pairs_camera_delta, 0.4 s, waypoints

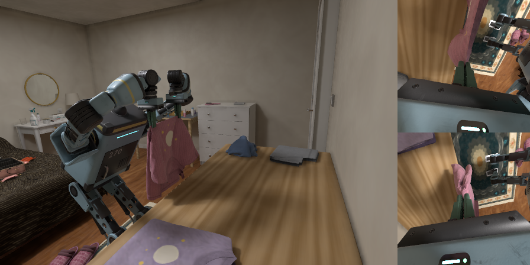R -211 -36 1007, 6 97 23, -90 -5 44, 4. L -112 -91 1202, 6 97 23, -91 -5 42, 3. Base. Camera 1333, -4 -97 -24

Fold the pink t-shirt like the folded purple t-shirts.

R: position x=-23 y=+59 z=+28 rotation rx=+0.1 ry=-0.1 rz=+0.1 grip=-4 | L: position x=-22 y=+60 z=+26 rotation rx=+0.0 ry=+0.0 rz=+0.2 grip=-3 | base forward=+0 left=+0 turn_left=+0.0
